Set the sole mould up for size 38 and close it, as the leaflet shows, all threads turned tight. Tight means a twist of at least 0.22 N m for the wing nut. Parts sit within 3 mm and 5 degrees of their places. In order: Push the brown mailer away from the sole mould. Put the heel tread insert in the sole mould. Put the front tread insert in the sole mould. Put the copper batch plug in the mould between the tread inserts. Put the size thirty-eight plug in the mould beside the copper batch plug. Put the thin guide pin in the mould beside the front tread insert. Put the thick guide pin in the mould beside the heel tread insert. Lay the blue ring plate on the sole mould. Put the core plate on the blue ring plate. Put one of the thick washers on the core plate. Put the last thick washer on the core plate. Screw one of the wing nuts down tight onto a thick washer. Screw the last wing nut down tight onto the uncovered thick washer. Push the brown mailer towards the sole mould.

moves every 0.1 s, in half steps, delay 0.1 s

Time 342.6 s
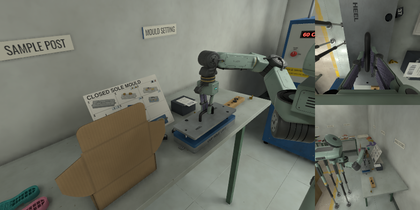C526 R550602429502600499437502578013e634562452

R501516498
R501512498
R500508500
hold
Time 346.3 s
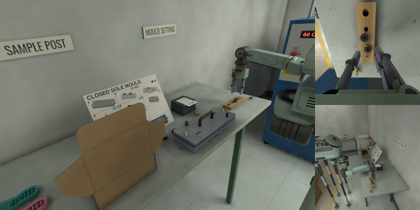C526 R623613505499600500438500578039e671567430

R500500500
R500500500
hold
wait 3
R498514499
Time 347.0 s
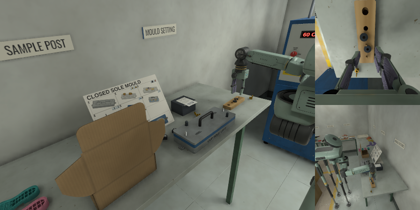C526 R623613505499600500438500578039e671567430

R498528499
R498536499
R498536499
R500532500
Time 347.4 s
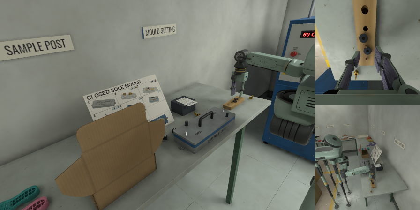C526 R622619505499600500438500578039e672570431

R500526500
R500514500
R500506500
hold
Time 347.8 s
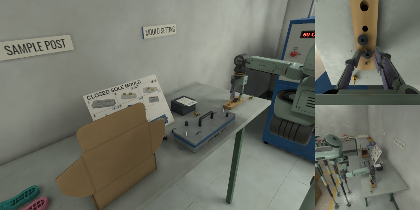C526 R622623505500600500438500578039e673572431

R500500500500500500474
hold
hold
hold
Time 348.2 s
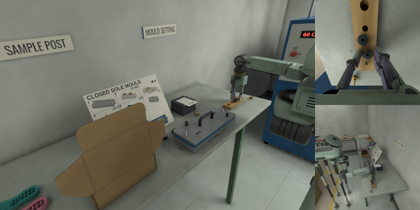C526 R622623505500600500438500578028e673572431

hold
hold
hold
hold
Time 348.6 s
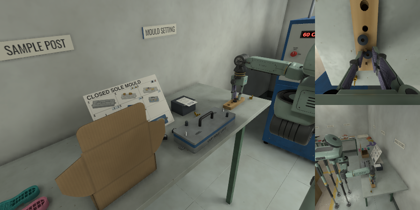C526 R622623505500600500438500578024e673572431

hold
hold
R500492500
R500484500
R500474500
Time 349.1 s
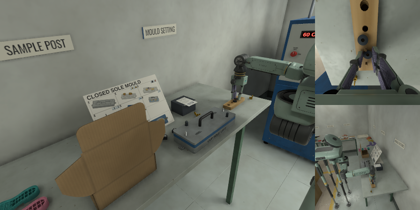C526 R622622505500600500438500578023e672571430

R498468499
R491458491
R482452481
R468464463
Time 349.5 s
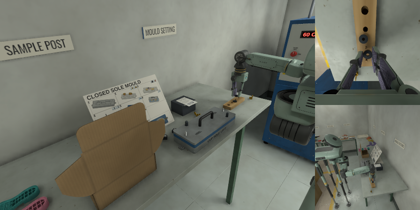C526 R621615504499600500438500578023e672567430

R454482448
R440494430
R432496418
R426494411
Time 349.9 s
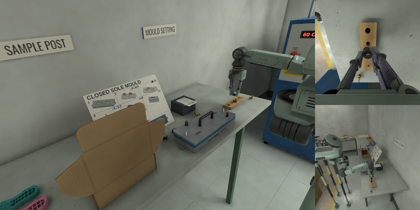C526 R611611492500600501438499578023e673564427

R425488410
R428480412
R431474411
R431468411
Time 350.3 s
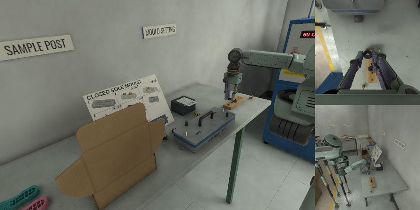C526 R598609476500600501438499578023e672561426

R436466415
R443472428e479466503
R454484442
R470502460
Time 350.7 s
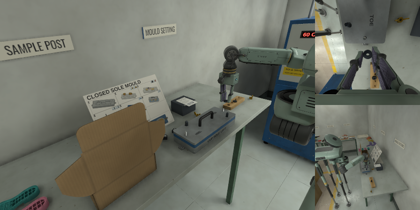C526 R585602458500600501438499578023e669554427

R482514476
R492512490
hold
hold
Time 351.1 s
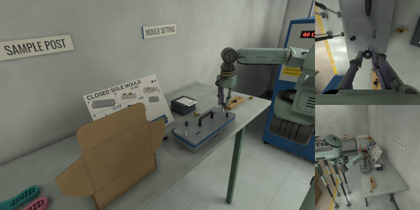C526 R580604452500600500438500578023e667553428

hold
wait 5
R499502502
hold
hold
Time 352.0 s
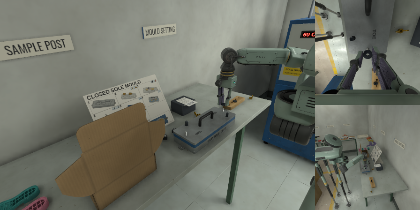C526 R580604453500600500438500578023e667553428

hold
R500508500
R498516499
R498520499
R500518500
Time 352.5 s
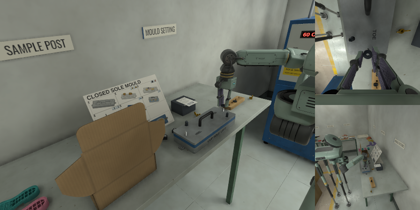C526 R580606452500600500438500578023e667554428

R500520500
R500518500
R500512500
hold
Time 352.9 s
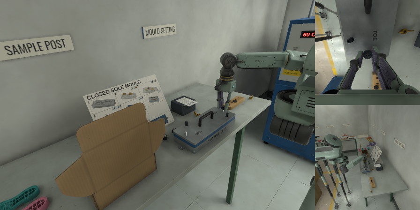C526 R580610452500600500438500578023e667555429

hold
hold
R500508500
R500516500
R500520500
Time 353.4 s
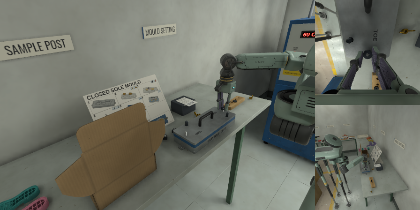C526 R580612452500600500438500578023e667556429

R500518500
hold
hold
R500502500500500500511
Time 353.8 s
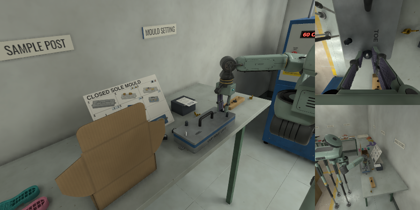C526 R580614452500600500438500578023e668557429

hold
R498500499
hold
R500494500
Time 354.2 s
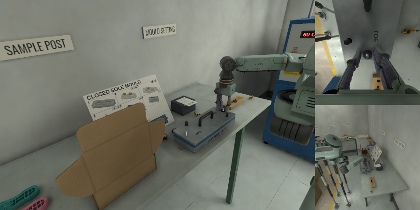C526 R580614452500600500438500578035e667557430

R500486500
R500476500
R501470503
R508462510500498500500
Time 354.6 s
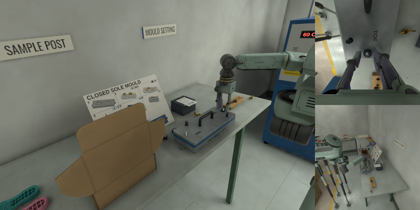C526 R580609453499600500438500578035e667555429

R518458519500496500504
R530472536500494500500
R543494551500492500500
R558514571500488500500e521526492
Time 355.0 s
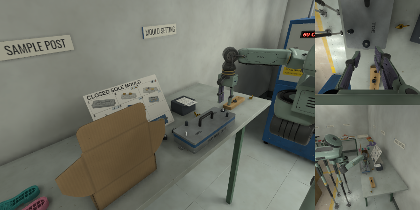C526 R586604459499600500435499576039e670557427

R566522581500486500500
R574520589501486498500
R575518592501486498500
R575514592501484498500
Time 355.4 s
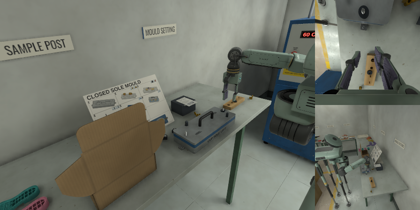C526 R600608477499600499427500569039e673563427

R574510589503484499500
R565508578503486499500
R557512568503488499500
R536518545
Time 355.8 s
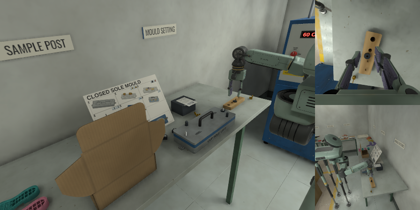C526 R614610494499600500421500561039e673568428

R521522527501496498500
R507514510
R503506503
hold
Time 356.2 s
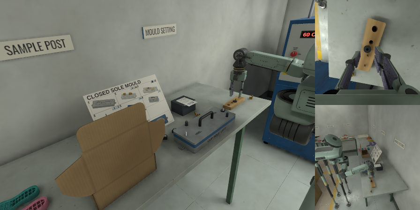C526 R617613497500600500420500559039e673569429

hold
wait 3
R498514499
R498528499
R500538500
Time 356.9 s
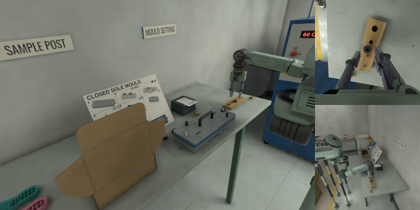C526 R616616497500600500420500559039e674571429

R501536498
R501532498
R500526500
hold
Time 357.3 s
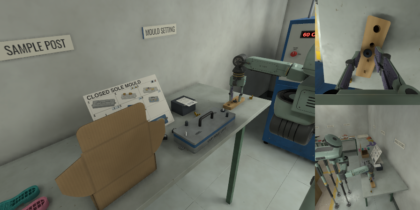C526 R617623497500600500420500559039e675574429

R500506500
hold
R500500500500500500474
hold
hold
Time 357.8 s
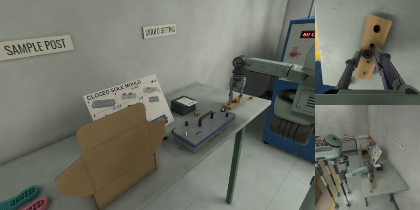C526 R617623497500600500420500559033e675574429

hold
hold
hold
hold
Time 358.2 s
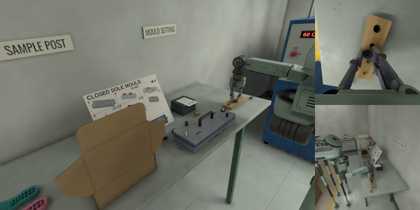C526 R617623497500600500420500559024e675574429

hold
hold
hold
R500494500
R500486500
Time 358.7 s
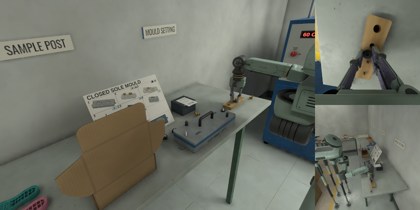C526 R617623497500600500420500559023e675574429

R500474500
R497466497
R486452487
R473442472
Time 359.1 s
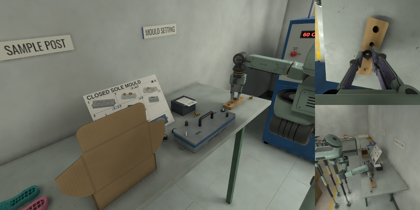C526 R616617497500600500420500560023e674572429

R452446451500498500500
R432456431
R419466418500496500500
R412468413
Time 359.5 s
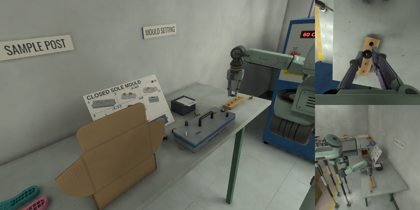C526 R603606483500600501419500558023e672564428

R409466410497498501500e477462507
R410462412497498501500
R410460414
R408462413499498502500
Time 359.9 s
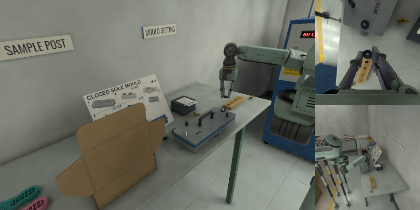C526 R584598465500600501418500557023e666556430

R407464411499496502500
R406468413e438480540
R406474413497498501500e427484544
R402480411497498501500e416490549
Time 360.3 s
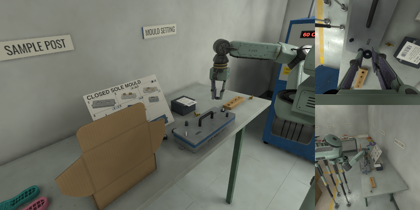C526 R565592446500600501417500555023e653550437

R404486412e408490546
R404490412499498502500e397496547
R402500411e388500543
R403510414499498502500e377514542
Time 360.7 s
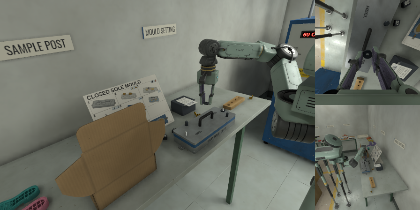C526 R545590428500600501416500554023e631548447

R404524416499498502500e376512531
R407534420499496502500e374522526
R421542428e390522515
R433546440e412516506
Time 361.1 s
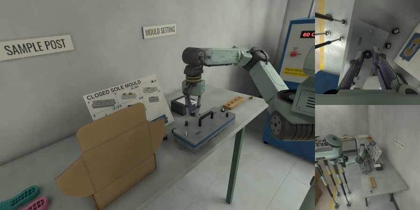C526 R528595412500600501415500553023e611550451

R456542462
R476536480
R490522493
hold
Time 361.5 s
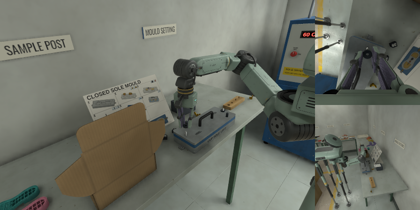C526 R520603405500600501415500553023e597552451

R499500502
hold
hold
R500500500
hold
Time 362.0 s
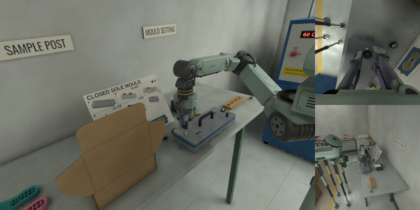C526 R520604405500600500415499553023e597553452

hold
R500508500
R501516498
R501522498
R500522500
R500520500
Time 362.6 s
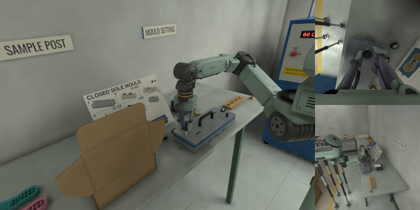C526 R520607405500600501415499553023e597554452

R500518500
R500512500
hold
hold
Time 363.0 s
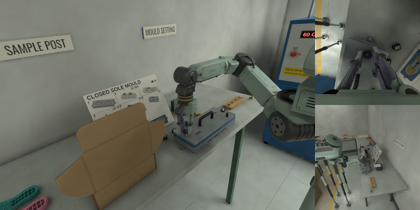C526 R520610405500600500415499552023e597556453

hold
R500508500
R500516500
R500520500
R500516500
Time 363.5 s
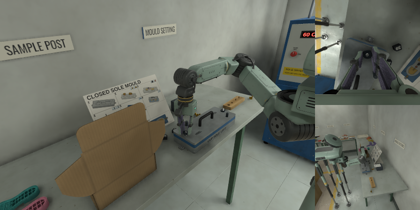C526 R520612405500600500415499553023e596557453

R500510500
hold
hold
R500500500500500500511
hold
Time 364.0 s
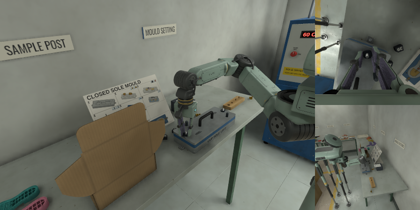C526 R520614405500600500415499552023e596557453

R500498500
hold
R500492500
R500486500
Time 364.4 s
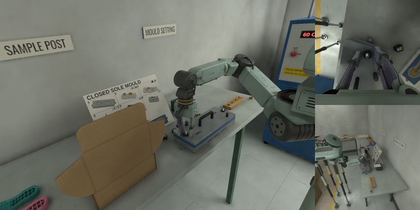C526 R520613405500600500415499552035e597557453

R500478500
R504470502
R515454511
R530440525500502500500
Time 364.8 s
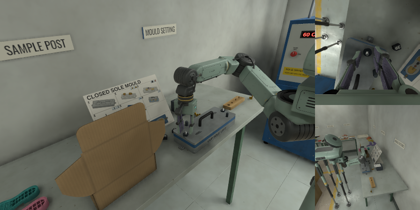C526 R520609405499600500415499552034e597555453

R554438545498506499500
R575444563498508499497
R587456573500508500500
R593464576501510498500
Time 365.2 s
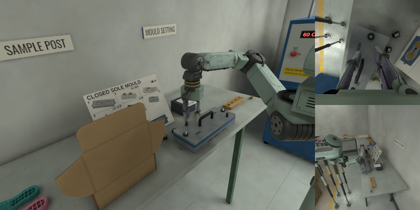C526 R530597413499600500417499555034e611553453

R596474579501510498500
R596484579501508498500e613512475
R597494582501508498500e614504462
R600498584501510498500e614496449
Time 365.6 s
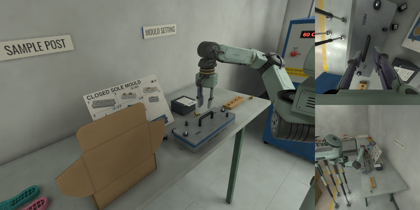C526 R552591432499600500421499561031e641557448

R595506581499508497500e601502448
R595510581501508498500e593498442
R596514579501508498500e581502443
R596516579501508498500e571508447
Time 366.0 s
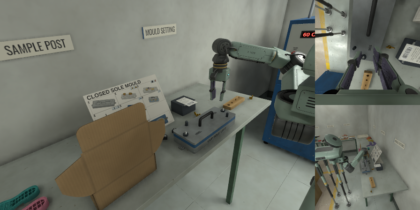C526 R573592449499600500425499566031e661558436

R596520579500508500500e561502444
R597522582500508500500e554506450
R596524579501508498500e544516463
R592528578503508499500e532502464
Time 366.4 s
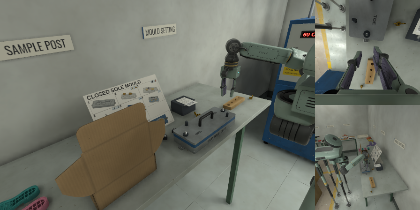C526 R593596466499600499429500570031e672560427

R594532578503508499500e529500465
R596530577503508499500e523514478
R596532579501508498500e518526490
R596534579501508498500e512528497
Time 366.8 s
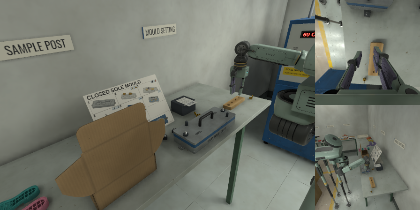C526 R610601480499600500432500574031e676562422

R595532577503508499500e508526502
R595532577503508499500e505524504
R593532576501508498500e497518512
R591532575501506498500
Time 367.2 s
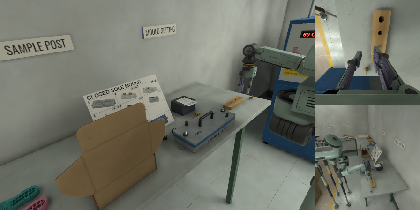C526 R630608496499600500437500577031e678567422

R584532567503506499500
R569532556503506499500
R545532541
R526530525501502498500
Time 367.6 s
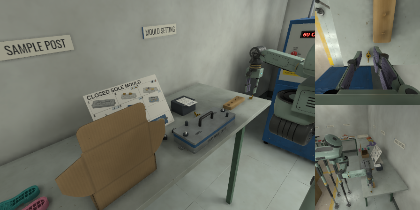C526 R648615509499600499440500580031e677571425

R509518513
hold
hold
hold
